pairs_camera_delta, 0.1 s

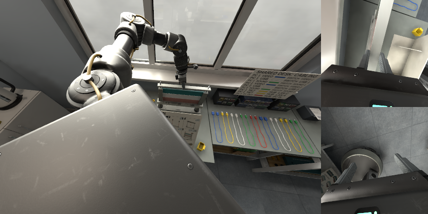R 239 853 579, 0 55 83, -17 82 -55, 110. L 168 -149 769, 25 60 76, -12 80 -58, 27. Base. Head 55 57. Camera 1607, 0 -55 -83

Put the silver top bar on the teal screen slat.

L: position x=+0 y=+2 z=+3 rotation rx=+0.5 ry=+0.0 rz=+0.0 grip=-27 | base forward=+0 left=+0 turn_left=+0.0
